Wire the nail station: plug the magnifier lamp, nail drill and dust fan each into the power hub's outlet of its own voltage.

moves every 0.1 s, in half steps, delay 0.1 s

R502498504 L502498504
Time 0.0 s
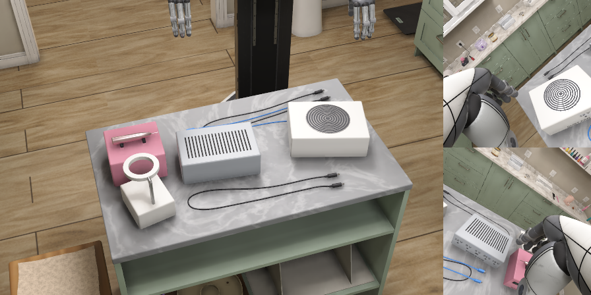C544 R465745640500600500512500401104t509490633i525612635m507613635r489613631e400733713 L589755647500600500488500599104t509510633i525388635m507387635r489387631e664725713

B501497501
B504490503
B509481506
B514471509
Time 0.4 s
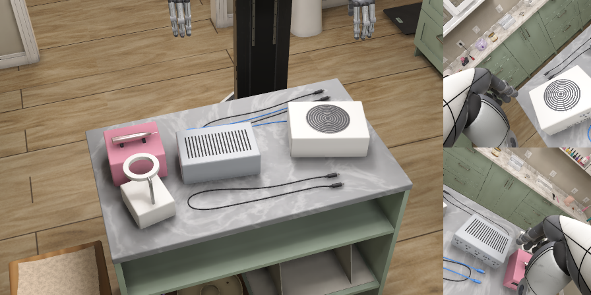C544 R464744638500600500513500401104t509490633i525612635m507613635r489613631e398733709 L588754646500600500487500599104t509510633i525388635m507387635r489387631e661725712

L492500497 B518462512
B522454514
B525447516
B527441518
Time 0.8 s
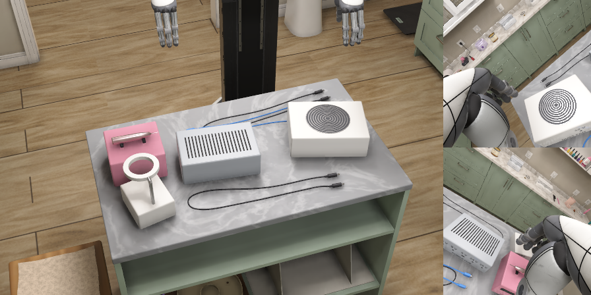C544 R452745624500600500517500401104t509490633i525612635m507613635r489613631e384733693 L576755637500600500483500599104t509510633i525388635m507387635r489387631e647725706

B529438519
R498498502 B530436520
B531436520
B530436519
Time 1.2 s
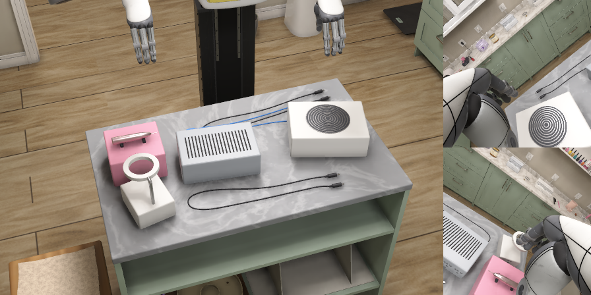C544 R438745604500600500522500403104t509490633i525612635m507613635r489613631e366733670 L561754624500600500478500597104t509510633i525388635m507387635r489387631e628725698

B529439518
B526444517
R502496506 B523450516
B520457514
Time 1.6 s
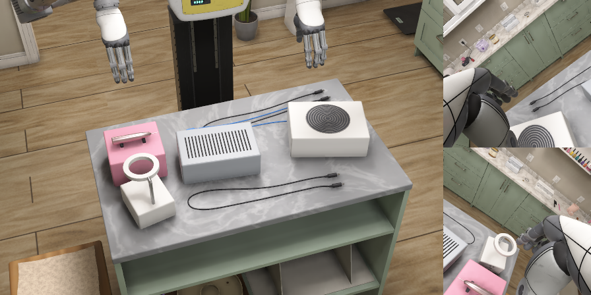C544 R425745585500600501527500404104t509490633i525612635m507613635r489613631e351733648 L547755611500600500473500596104t509510633i525388635m507387635r489387631e611725688

B516465511
B512474507
B507484504
hold
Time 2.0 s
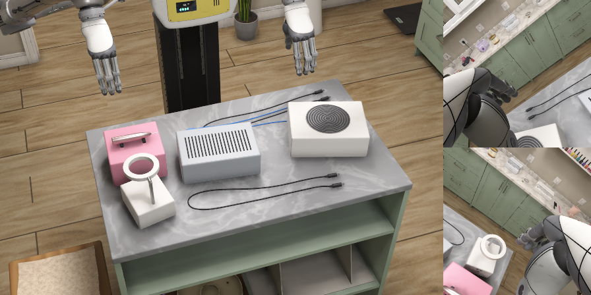C544 R420745577500600501529500404104t509490633i525612635m507613635r489613631e345733638 L541755605500600500471500596104t509510633i525388635m507387635r489387631e604725685

L504498506
hold
hold
hold
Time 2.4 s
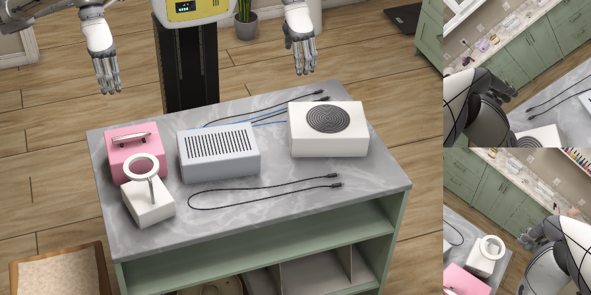C544 R420744577500600500530500404104t509490633i525612635m507613635r489613631e344733636 L542754605500600500471500596104t509510633i525388635m507387635r489387631e603725684

hold
hold
hold
hold
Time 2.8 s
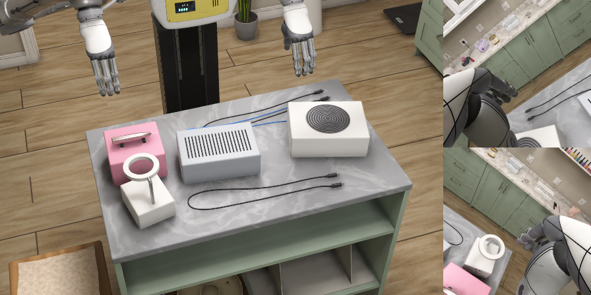C544 R419745576500600500529500404104t509490633i525612635m507613635r489613631e343733636 L541755605500600500471500596104t509510633i525388635m507387635r489387631e603725683

hold
hold
Ri499500500m500497500
Ri497500500m499479497r499486501
Ri494500500m499449481r499458493
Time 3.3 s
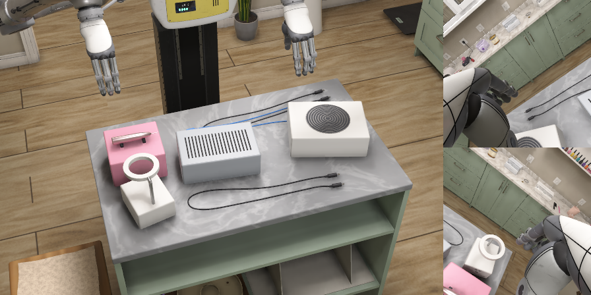C544 R420745576500600500529500404104t509490633i525612635m507612635r489613631e344733636 L541755605500600500471500596104t509510633i525388635m507387635r489387631e603725683

Ri493500499m500441454r500435464
Rm501460451r501449445
Rm501486466r502475454
hold
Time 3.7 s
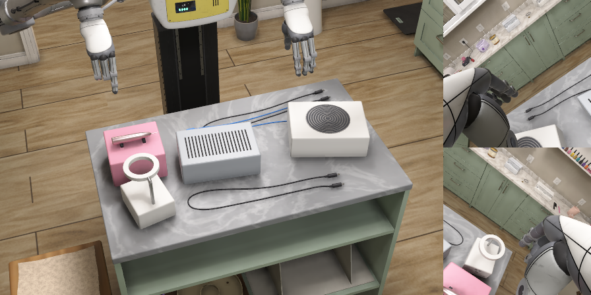C544 R420745576500600500529500404074t509490633i517612634m506548587r488544587e344733636 L541754605500600500471500596104t509510633i525388635m507387635r489387631e603725683

Rr501499493
Rr500500495
Rt500503501i499497501r500501496
R500500502500502500500t501506501i499490502
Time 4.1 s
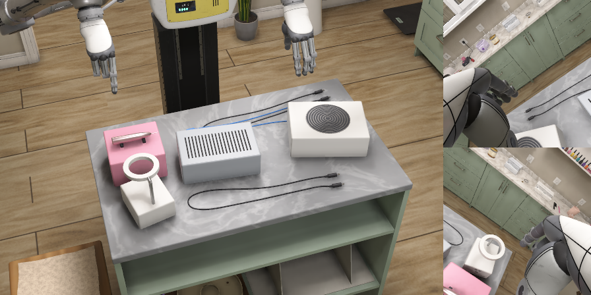C544 R420745576500600500529500404074t509490633i517612634m506547581r489543573e344733636 L541755605500600500471500596104t509510633i525388635m507387635r489387631e603725683

R500506500502504502500
R502512496504508504500t501504500
R502518494504512504500t500503500i500496500
R501524490506516503500t500503500
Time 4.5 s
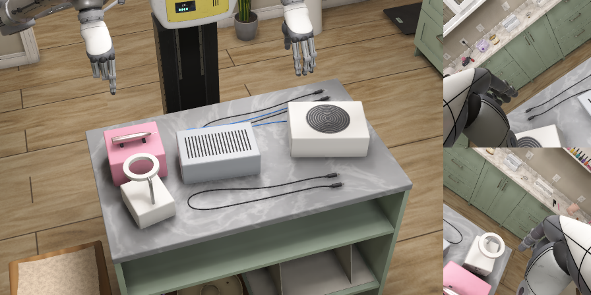C544 R420747575499600502526503403062t510497634i516602636m506547581r489544572e345734635 L541754605500600500471500596104t509510633i525388635m507387635r489387631e603725683

R499532488508520505500t500504500i500497500
R499536484508522505500i500497500
R499538484508524505500t500503500i500497500
R499536484510524505500t500503500i500497500
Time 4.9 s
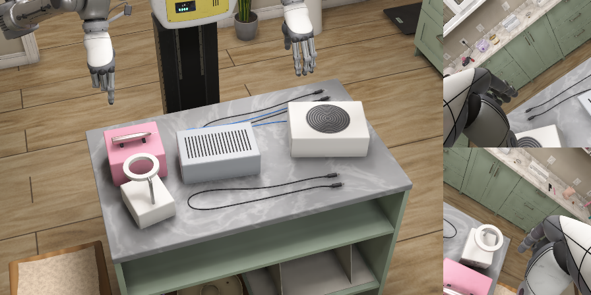C544 R419753573497600508513508401056t510500634i516599636m506547581r489544572e347735632 L541754605500600500471500596104t509510633i525388635m507387635r489387631e603725683

R499536484510524505500t500503500i500497500
R497538484510524505500t500503500i500497500
R497538484510524505500t500503500i500497500
R497538484510524503500t500503500i500497500
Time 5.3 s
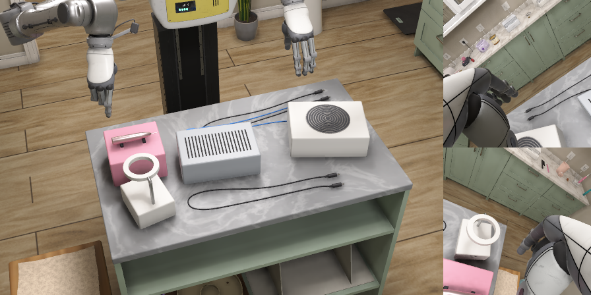C544 R418762569496598518494517402051t511504634i516594636m506547581r489544572e353738628 L541755605500600500471500596104t509510633i525388635m507387635r489387631e603725683

R499536484510522503500t500503500i500497500e521498484
R499538484510522503500t500503500i500497500e519498486
R497536484510524501500t500503500i500497500e525498482
R497538484510524501500i500497500e525500482
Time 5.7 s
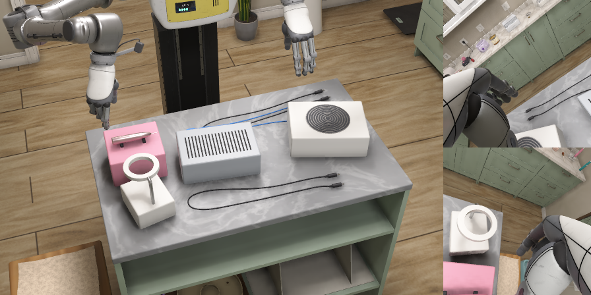C544 R418769566497597525479524405046t511507634i516591636m506547581r489544572e355737626 L541755605500600500471500596104t509510633i525388635m507387635r489387631e603725683

R497536484510524501500t500503500i500496500e523502484
R497538484510524499500i500496500
R495538484510524499500i500496500
R497538484510522499500t500502500i500495500
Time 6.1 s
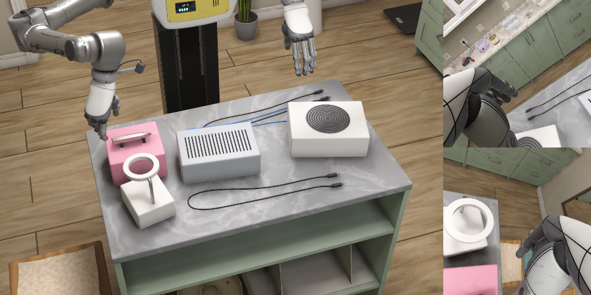C544 R417778562503594534462533414040t512510634i516586636m506547581r489544572e360739622 L541755605500600500471500596104t509510633i525388635m507387635r489387631e603725683

R495538484512522499500i500495500
R497538484512524499500t500502500i500494500e527506486
R495538484510524499500t500502500i500494500e525504484
R497540484508524497500t500503500i500493500e525512486
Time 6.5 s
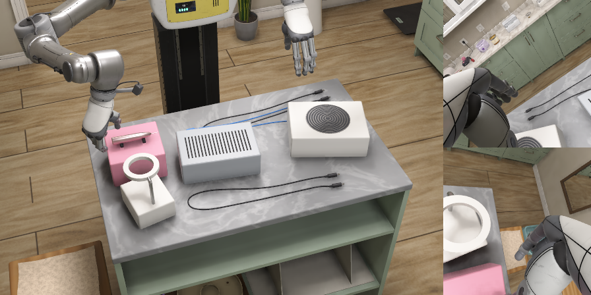C544 R416786559509591541450539423036t512512634i516581636m506547581r489544572e363741620 L541755605500600500471500596104t509510633i525388635m507387635r489387631e603725683

R495548486510522497500i500493500
R495550488508520497500t501503500i500493500
R497548490506516498500t501504500i500493500
R498538494504512498500t501505500i500493500
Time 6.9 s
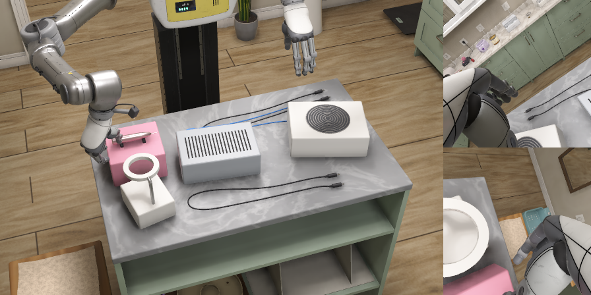C544 R416796555519587545438546436028t513515634i517572636m506547581r489544572e368746617 L541755605500600500471500596104t509510633i525388635m507387635r489387631e603725683

R500526498504508498500t501505500i500493500
R500510500t501506500i501493500
R500504502500502500500t501506500i501493500
R500498502t501506500
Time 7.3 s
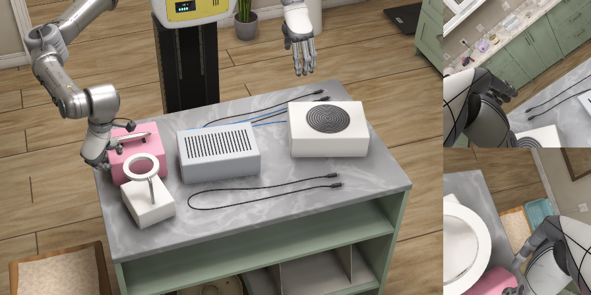C544 R415801554522586546436548440017t514522634i517564636m506547581r489544572e369748617 L541755605500600500471500596104t509510633i525388635m507387635r489387631e603725683

Rt501506500i500498499
Rt501506500
Rt501506500
Rt501506500
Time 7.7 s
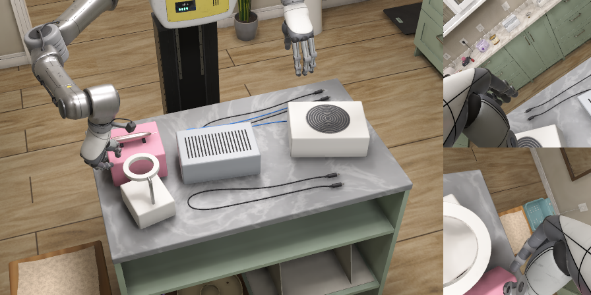C544 R415801554522586546436548441009t515529634i518560635m506547581r489544572e369748617 L541755605500600500471500596104t509510633i525388635m507387635r489387631e603725683

R500496506t501506500
Rt501506500
R500496504t501505500
Rt501505500
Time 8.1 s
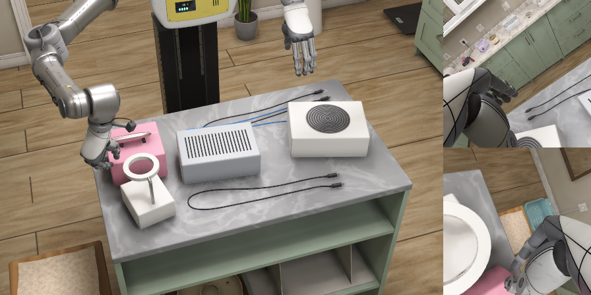C544 R415801554522586546436548440002t516535634i518560635m506547581r489544572e369748617 L541755605500600500471500596104t509510633i525388635m507387635r489387631e603725683

Rt500504499i500496499m500500499r500500499
R502502504t500501500i500500501r500499500
R502514504t500504499i500497499r500500499
R500532502t500498500i500502500r500500501
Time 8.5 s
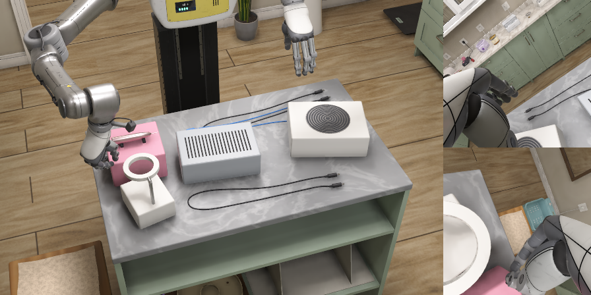C544 R416802554522586546436548440000t517540634i517559636m506547580r489543571e369748617 L541755605500600500471500596104t509510633i525388635m507387635r489387631e603725683

R500550502t500500501i500501500
R502560502t500499501
R502564502
R498560504r500500499
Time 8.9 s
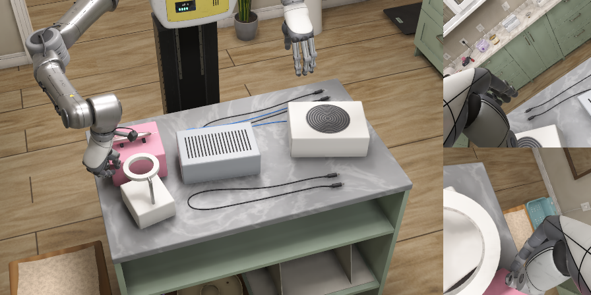C544 R416813554522586546436548441000t517540635i517560635m506547580r489544572e369754617 L541755605500600500471500596104t509510633i525388635m507387635r489387631e603725683

R495542516498502500500
R494522527
R494504527498506498500
R492500525500508500500
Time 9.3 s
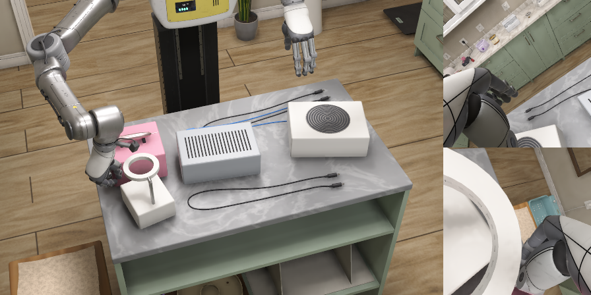C544 R415820556522586545435548441000t518544634i517560636m506547580r489544571e367756619 L541755605500600500471500596104t509510633i525388635m507387635r489387631e603725683

R492500525500508500500t499493502
R494500527502506500500t498491502
R494500527502506500500t498489503
R494498527502508500500t498487503
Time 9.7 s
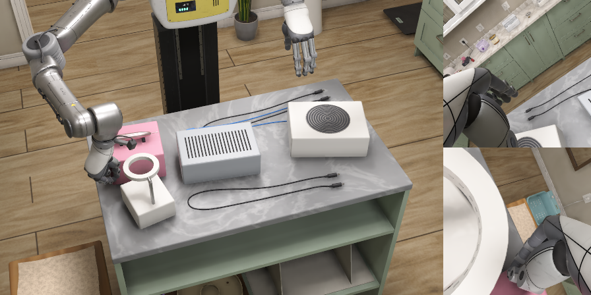C544 R414820559526586544432548445000t518548632i517562636m506547580r489543571e363757621 L541755605500600500471500596104t509510633i525388635m507387635r489387631e603725684

R494498527500508500500t497485504
R496498524500506500500t497484504
R500498520t497483504
Rt497482504
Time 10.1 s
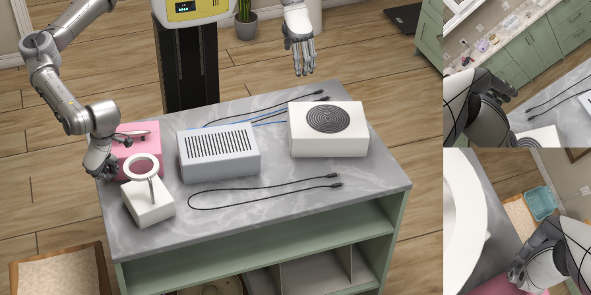C544 R413821562528586542430548448000t518547633i517561636m506547580r489543571e361757622 L541755605500600500471500596104t509510633i525388635m507387635r489387631e603725683

Rt497482504
Rt497482504
Rt497482504
R503496512500500500500t497481503
R501496516500504500500
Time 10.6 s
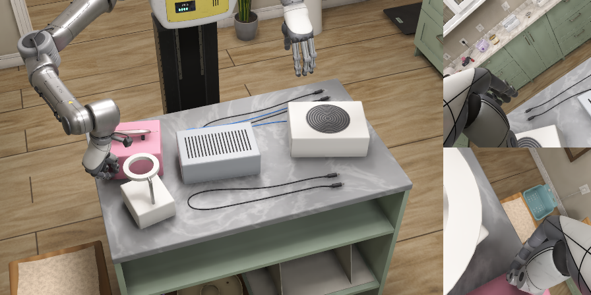C544 R412821563528586542429548448000t518544634i517560636m506547580r489544571e361757623 L541755605500600500471500596104t509510633i525388635m507387635r489387631e603725683

R500496520502506500500t497481503
R500498520502506500500t497482503
R500498520502506500500
R500498522500506500500t497483503
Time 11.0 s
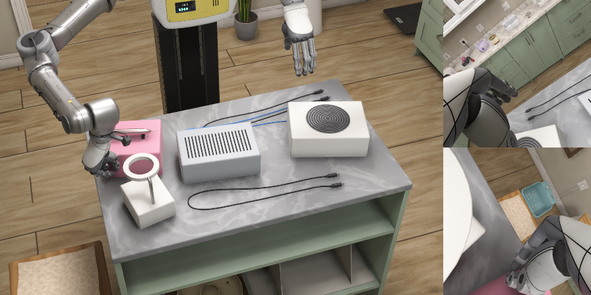C544 R412821564530586541427548451000t517541634i517560636m506547580r489544571e359757624 L541755605500600500471500596104t509510633i525388635m507387635r489387631e603725684

R500498522500506500500
R500498520502506502500
R501498518
Rt497484503
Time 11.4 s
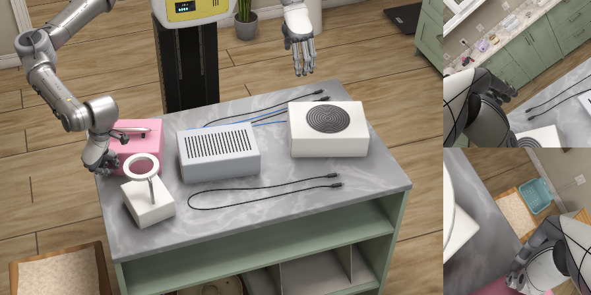C544 R411820566531586540425548455000t517540634i517560636m506547580r489544571e358756625 L541755605500600500471500596104t509510633i525388635m507387635r489387631e603725684

R503498510500500500500
R503498510t497485503
hold
Ri500501500
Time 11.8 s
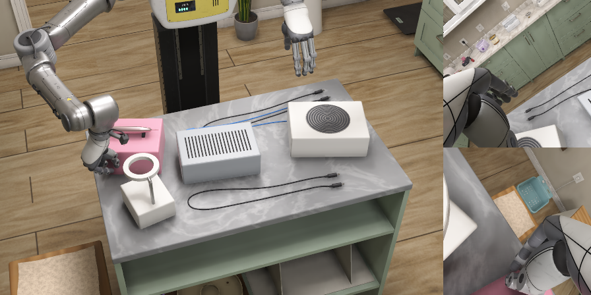C544 R411820567532586539424548456000t517539635i517560636m506547580r489544571e357756625 L541755605500600500471500596104t509510633i525388635m507387635r489387631e603725684

R504496500t497481502i499504500
R503488490t496478501i499507500
R503462488t496479500
R502430496
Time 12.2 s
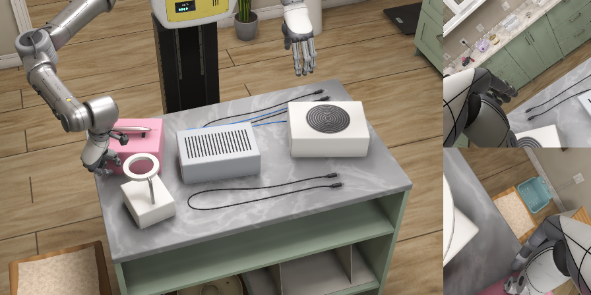C544 R411819565532586540424548456012t515528636i517565635m506547580r489544571e358756624 L541755605500600500471500596104t509510633i525388635m507387635r489387631e603725684

R502410502t499492500
R502406504t500497500
R502418504t501503500e505458494
R500438502t502512499e505460494
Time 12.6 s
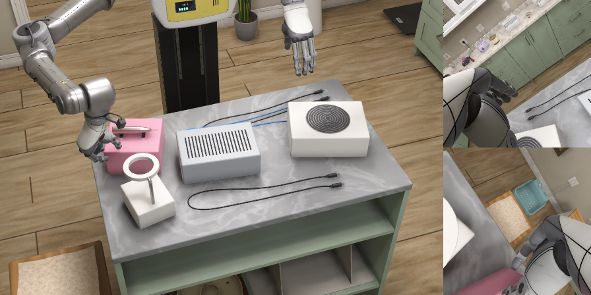C544 R412801565531586539424548455021t513520636i517567635m506547580r489544571e358747623 L541754605500600500471500596104t509510633i525388635m507387635r489387631e603725683

R500466502t502513499e508480495
hold
R500496502t501505499
hold
